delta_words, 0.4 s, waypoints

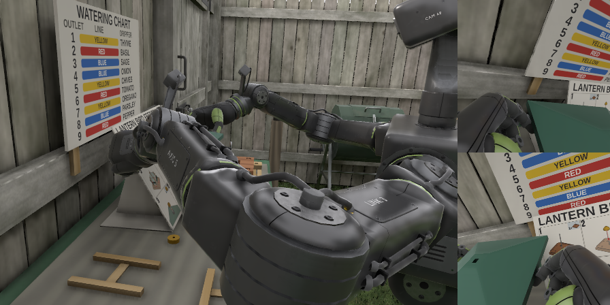R -67 196 847, -20 57 -80, -97 -3 22, 28, tips 15 17 124, 15 77 126, 6 43 74, -10 40 66, -21 39 60. L -157 200 679, 12 54 83, 99 2 -15, 28, tips 15 -17 124, 15 -76 125, 6 -44 75, -10 -40 66, -21 -39 60. Base. Camera 1271, 1 26 97, 100 -4 0

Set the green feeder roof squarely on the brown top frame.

R right 35 down 6 away 62 tipaway 1 ccw 2 close 1t500500500i501500499m500500501r500500499l500500500 L right 38 down 5 away 61 ccw 2 open 1t501501500i500500500m500500500r500500500l500500500 B500500500
